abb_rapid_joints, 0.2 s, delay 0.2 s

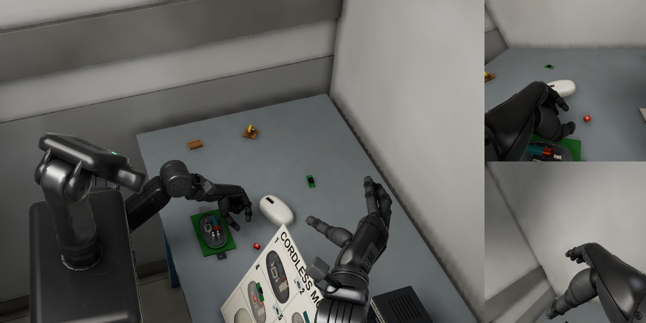R joints 64 42 -32 118 -100 38 -112, 438 -35 508, -5 98 -20, 90 14 42, 96, tips 15 -12 123, 21 106 124, 4 106 125, -13 107 122, -28 104 102. L joints -16 13 26 135 33 -74 33, 351 313 63, 28 -45 -85, -86 -51 -2, 12, tips 15 -27 125, 16 -66 125, 6 -44 75, -10 -40 66, -21 -39 60. Torso joints 305. Base. Camera 114 -647 1300, 17 68 -72, 97 -24 0
T_ROB_R: MoveAbsJ [64.1,41.8,-31.5,118.2,-99.9,38.3,-111.6], vmax, fine, tool0;
T_ROB_R: g_MoveTo 96.0;
T_ROB_R: Set_thumb [14.9,-12.0,123.1];
T_ROB_R: Set_index [21.1,105.6,124.2];
T_ROB_R: Set_middle [3.9,106.3,125.3];
T_ROB_R: Set_ring [-12.5,106.7,121.6];
T_ROB_R: Set_little [-28.1,104.4,102.2];
T_ROB_L: MoveAbsJ [-16.4,12.9,25.9,134.8,33.1,-74.2,33.3], vmax, fine, tool0;
T_ROB_L: g_MoveTo 12.4;
T_ROB_L: Set_thumb [14.8,-27.2,124.6];
T_ROB_L: Set_index [15.5,-65.6,125.4];
T_ROB_L: Set_middle [6.5,-43.6,74.6];
T_ROB_L: Set_ring [-9.9,-39.9,65.7];
T_ROB_L: Set_little [-21.0,-39.2,59.6];
Set_torso [305.4];
Set_base [0.0,0.0,0.0];

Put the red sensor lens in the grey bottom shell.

T_ROB_L: MoveAbsJ [-16.4,12.0,12.9,132.2,16.7,-67.4,45.9], vmax, fine, tool0;
T_ROB_L: g_MoveTo 12.5;
T_ROB_L: Set_thumb [14.9,-27.2,124.6];
T_ROB_L: Set_index [15.4,-65.8,125.4];
T_ROB_L: Set_middle [6.4,-43.8,73.7];
T_ROB_L: Set_ring [-10.0,-39.8,65.7];
T_ROB_L: Set_little [-20.7,-39.2,59.7];
